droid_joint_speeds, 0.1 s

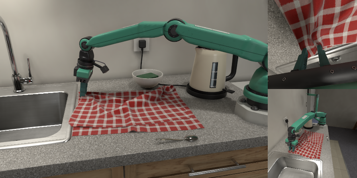R joints -21 71 34 64 -13, 662 254 25, 18 7 -98, -55 83 -4, 28. Camera -6 842 400, 52 -76 -38, -83 -56 -1

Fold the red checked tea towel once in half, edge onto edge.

[0.00, -0.17, -0.10, 0.27, 0.00, 0.75]
